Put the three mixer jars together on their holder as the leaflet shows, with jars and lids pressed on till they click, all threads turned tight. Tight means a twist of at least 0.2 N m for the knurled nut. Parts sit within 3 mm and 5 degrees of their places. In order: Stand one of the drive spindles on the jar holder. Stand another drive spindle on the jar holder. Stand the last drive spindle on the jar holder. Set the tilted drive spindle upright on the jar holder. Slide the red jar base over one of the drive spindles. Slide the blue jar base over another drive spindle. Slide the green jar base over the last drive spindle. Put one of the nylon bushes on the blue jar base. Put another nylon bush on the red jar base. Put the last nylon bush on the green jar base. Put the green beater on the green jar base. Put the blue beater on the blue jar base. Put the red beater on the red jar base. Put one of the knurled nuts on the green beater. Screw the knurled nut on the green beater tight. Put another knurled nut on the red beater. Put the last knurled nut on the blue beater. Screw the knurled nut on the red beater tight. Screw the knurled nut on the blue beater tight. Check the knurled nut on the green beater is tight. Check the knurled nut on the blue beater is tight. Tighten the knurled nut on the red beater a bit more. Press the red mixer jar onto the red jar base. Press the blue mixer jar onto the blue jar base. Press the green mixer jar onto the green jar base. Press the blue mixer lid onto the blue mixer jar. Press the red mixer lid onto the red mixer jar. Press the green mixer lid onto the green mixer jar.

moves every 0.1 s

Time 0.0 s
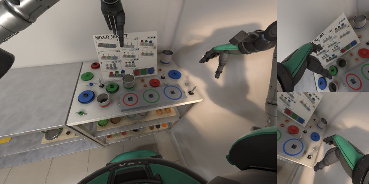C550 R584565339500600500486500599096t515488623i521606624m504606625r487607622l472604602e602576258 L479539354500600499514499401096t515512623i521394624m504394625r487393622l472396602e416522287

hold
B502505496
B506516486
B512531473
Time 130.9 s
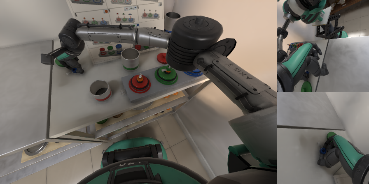C559 R423586326499600500407500536012t517527606i517564608m506543574r490540566l478539560e529530299 L390557283500600500412500548022t516478606i517427608m506456574r491460566l479461559e369524218

Rt500503500i501495500
Rt500501500i500499500
Rt500501499i500498498m500500499r500500499l501500499
R501498500t500503498i500496497m500500497r500500497l501500497
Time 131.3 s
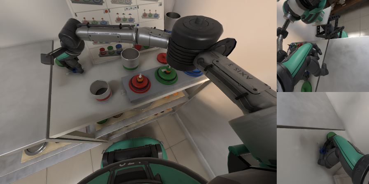C559 R423586326500600500407500536011t517528606i518563608m506543573r490540566l479539559e529530299 L390557283500600500412500548022t516478606i517427608m506456574r491460566l479461559e369524218

R501486500e502498501
R504471500t500504499i501495499m500500497r500500497l501500497
R514461500m500500497r500500497l501501497
R527458501i501494498m500500497r500500497
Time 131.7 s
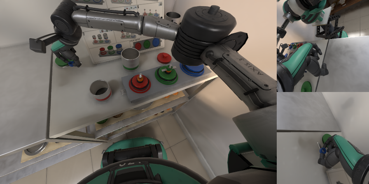C559 R427574326499600500407499536009t518529606i518563608m506543569r490540561l479539555e532526300 L390557283500600500412500548022t516478606i517427608m506456574r491460566l479461559e369524218

R542467501m500500497r500500497l500500498
R555478502m500500497r500500497l500500498e554489508
R563487503500501499500e561492504
R565490503m500500497r500501498l500501498e562496498
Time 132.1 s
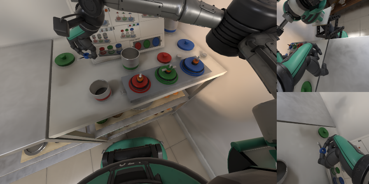C559 R450565327499600501407499537009t518529607i518563608m506543566r490540558l479540553e553521302 L390557283500600500412500548022t516478606i517427608m506456574r491460566l479461559e369524218

R565491502e560499493
R566492502e561500487
R566494502499501500500m500501499r499501499l500501499e560502482
R566493502e555503478
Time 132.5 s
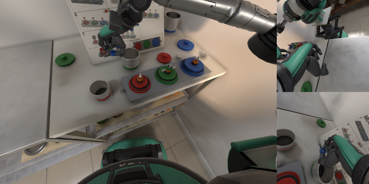C559 R474562328499600501408499538009t518529607i518563608m506544564r490541557l479541552e579521297 L390557283500600500412500548022t516478606i517427608m506456574r491460566l479461559e369524218

R566493502e551501474
R566492503499500499500m500501499r500501499
R565492503
R565493502
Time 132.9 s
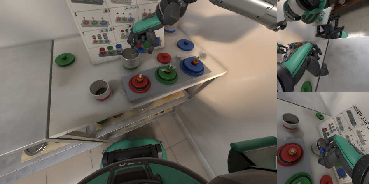C559 R505558329499600501408499539010t518529607i518563608m506545563r490542556l478541551e600522284 L390557283500600500412500548022t516478606i517427608m506456574r491460566l479461559e369524218

R566493502499501499500
R566492502
R566492502
R566493503
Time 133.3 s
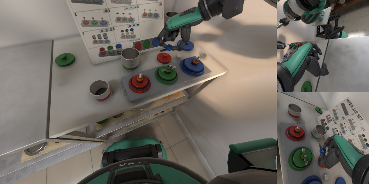C559 R533555330499600501408499540010t518529607i518563608m506545563r490542556l478541551e614524268 L390557283500600500412500548022t516478606i517427608m506456574r491460566l479461559e369524218

R565493503
R564493503500501500500
R560495502
R552499502
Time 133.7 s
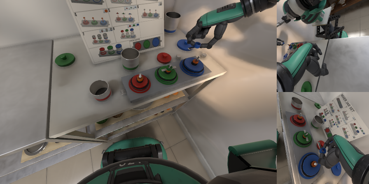C559 R558552331499600501409499541010t518529607i518563608m506545563r490542556l478541551e621524253 L390557283500600500412500548022t516478606i517427608m506456574r491460566l479461559e369524218

R536510501
R522519501
R510519501
R503514500
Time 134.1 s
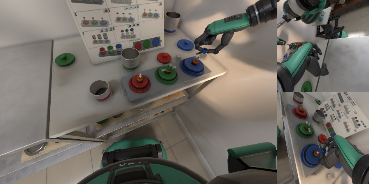C559 R567559331499600501409499541010t518529607i518563608m506545563r490542556l478541551e623524248 L390557283500600500412500548022t516478606i517427608m506456574r491460566l479461559e369524218

R500509500
R500507500
hold
hold
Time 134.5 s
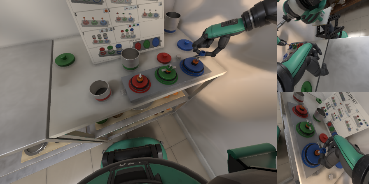C559 R567562331500600501409499541010t518529607i518563608m506545563r490542556l478541551e623524248 L390557283500600500412500548022t516478606i517427608m506456574r491460566l479461559e369524218

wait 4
R500499500
hold
hold
hold
R499504500499498501500
R498509500499497502500
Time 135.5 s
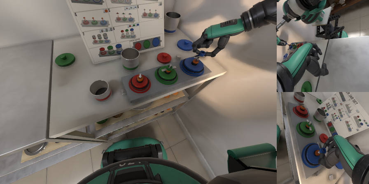C559 R567563331499600500408499539010t518529607i518563608m506545563r490542556l478541551e623524248 L390557283500600500412500548022t516478606i517427608m506456574r491460566l479461559e369524218

R499513500499497501500
R500514500
R500514500
R500512499
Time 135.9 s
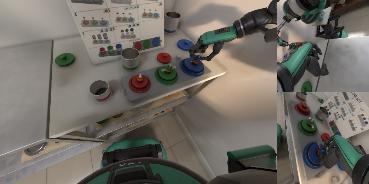C559 R566568331498600499407499537010t518529607i518563608m506545563r490542556l478541551e623525249 L390557283500600500412500548022t516478606i517427608m506456574r491460566l479461559e369524218

R500507499
R500502500
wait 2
R500500500500499500500t500502499i501495498
R500499500500498500500t500501499i500498499
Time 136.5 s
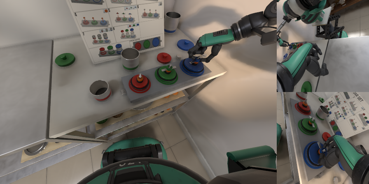C559 R566570331498600499407499537010t518529607i518563608m506545563r490542556l478541551e623525249 L390557283500600500412500548022t516478606i517427608m506456574r491460566l479461559e369524218

Rt500499500i500501500
Rt500498500i500501500
Rt500498500i500502500
R500498499t500497500i500502500
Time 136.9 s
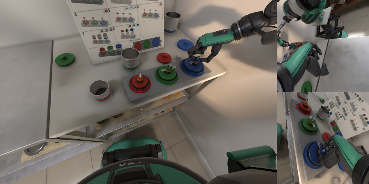C559 R566570331498600499407499536013t518527607i517565609m506545563r490542556l478541551e623525249 L390557283500600500412500548022t516478606i517427608m506456574r491460566l479461559e369524218

R500491499t499494500i499506499m500499502r500499501l500499501
R500483500i499507499m500499505r500497503l501498503
R500477501m500500506r500499506l501498505
R500476501500500499500m500500506r500499505
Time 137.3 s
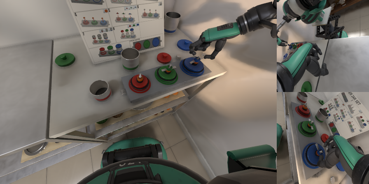C559 R566564331498600499407499536022t517522607i517572608m506544567r490540560l479539554e623525249 L390557283500600500412500548022t516478606i517427608m506456574r491460566l479461559e369524218

R500480505m500500506
R500487508501500499500m500499505r500500502l500500502
R500494506r500500502
R500498502r500500502l500500502
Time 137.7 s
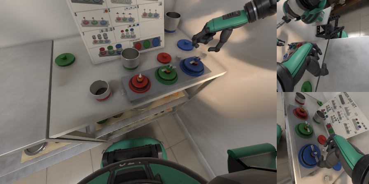C559 R566558334500600500407500536022t517521607i517573608m506543574r490540563l479539557e622525252 L390557283500600500412500548022t516478606i517427608m506456574r491460566l479461559e369524218

Rr500500502
Rr500500502l500500502
B500500501
B500499507
B500496519
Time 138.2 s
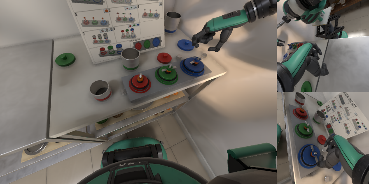C559 R566557334500600500407499536022t517521607i517573608m506543574r490540566l478539560e622525252 L390557283500600500412500548022t516478606i517427608m506456574r491460566l479461559e369524218

B500493534
B500491547
B500489558
B500487566
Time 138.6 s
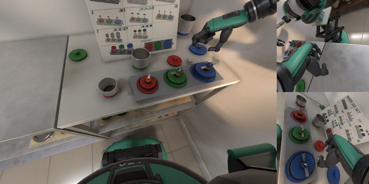C559 R566557334499600500407499536022t517521607i517573608m506543574r490540566l478539560e622525252 L390557283500600500412500548022t516478606i517427608m506456574r491460566l479461559e369524218

B501485572
B501485575
B501485576
B500486574
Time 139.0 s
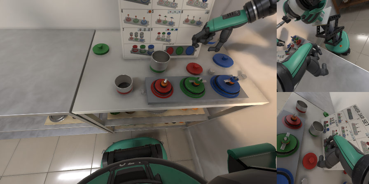C559 R566558334500600500407499536022t517521607i517573608m506543574r490540566l478539560e621525252 L390557283500600500412500548022t516478606i517427608m506456574r491460566l479461559e369524218

B500487569
R500499500 B500488560
B500490550
B500492538
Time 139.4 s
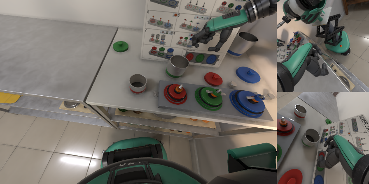C559 R566557334500600500407500536022t517521607i517573608m506543574r490540566l478539560e622525252 L390557283500600500412500548022t516478606i517427608m506456574r491460566l479461559e369524218

B500495524
B500498510
hold
hold
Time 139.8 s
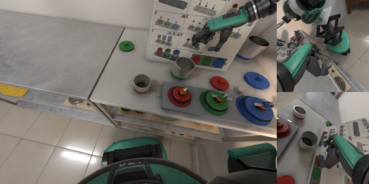C559 R566557334500600500407500536022t517521607i517573608m506543574r490540566l478539560e622525252 L390557283500600500412500548022t516478606i517427608m506456574r491460566l479461559e369524218

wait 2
Rt500499501i500501502
Rt501495508i499507510
Rt501484516i498520516
Rt501474515i499526513
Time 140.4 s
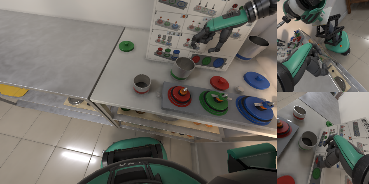C559 R566557334500600500407499536034t518515616i515583619m506543574r490540566l478539560e622525252 L390557283500600500412500548022t516478606i517427608m506456574r491460566l479461559e369524218

Rt498473507i500519505
Rt499484501i501512500
Rt498493499
hold
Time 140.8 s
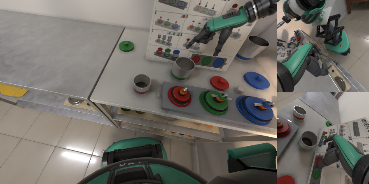C559 R566557334500600500407499536071t516489623i515605624m506543574r490540566l478539560e622525252 L390557283500600500412500548022t516478606i517427608m506456574r491460566l479461559e369524218

hold
Rt499499500
hold
Rt500501500i500498501
R508498499t500506502i500487502
R521494499501502500500t500512502i500482502
R538490498503505499500t500514501
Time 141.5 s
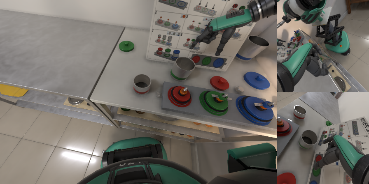C559 R570556334500600501407499537060t515493624i515593626m506543574r490540566l478539560e622524251 L390557283500600500412500548022t516478606i517427608m506456574r491460566l479461559e369524218

R551488496504509498500t500510500i500489500
R559486495505512497500i500489500
R560486496506513496500t500504499i500489500
R561485496506513496500t500509500i500489500
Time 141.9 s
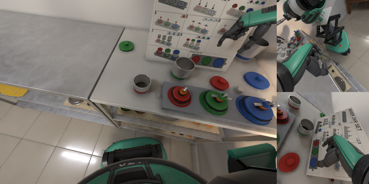C559 R590552333503600507413499549043t515504625i515580626m506543574r490540566l478539560e625522239 L390557283500600500412500548022t516478606i517427608m506456574r491460566l479461559e369524218

R560486496506513496500t500510500i500495500
R560486498506513495500t500509500i500495500
R560487502506513494500t500509500
R554489510504511495500t500505500i500498500
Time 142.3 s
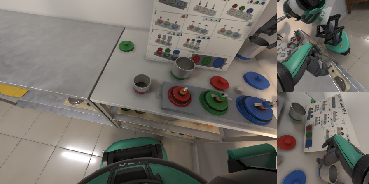C559 R620545332513598515425500566027t515516625i516571626m506543574r490540566l478539560e625521232 L390557283500600500412500548022t516478606i517427608m506456574r491460566l479461559e369524218

R545492519503508497500t500503499i500495499r500500499l501500499
R534496527501506498500t500502500i499500500r500501500l501500500
R524499532501505498500t500502500i500499500
R516501535501505498500t500507499i500495499m500500499r500500499l500500499
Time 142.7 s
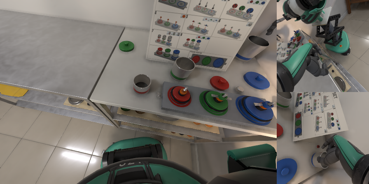C559 R636543342517597516432500574022t515520625i515570626m506543574r490541566l479539559e624522243 L390557283500600500412500548022t516478606i517427608m506456574r491460566l479461559e369524218

R511502537501505499500t500502500i500500499m500500501r500499500l500500501
R508502538501505499500t500501500i500502500m500500501e487500539
R506503539501505498500r500500501l500500501e484496540
R502505539501505498500
